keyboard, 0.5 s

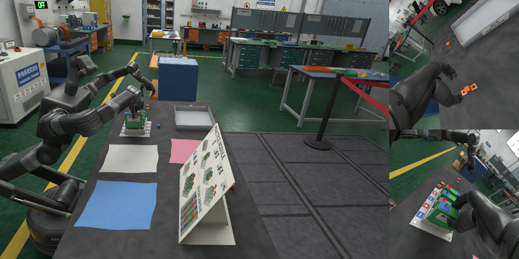R -306 580 1335, -3 98 18, -8 -18 98, 22, tips 15 27 124, 24 64 125, 7 65 125, -10 43 56, -22 42 51. L -309 613 1803, 0 100 -1, -98 0 -19, 49, tips 15 -15 124, 24 -79 125, 6 -79 125, -10 -41 66, -21 -39 59. Base. Camera 1513, 3 44 90, 100 -8 0

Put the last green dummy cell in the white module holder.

R> f3 w11 x15
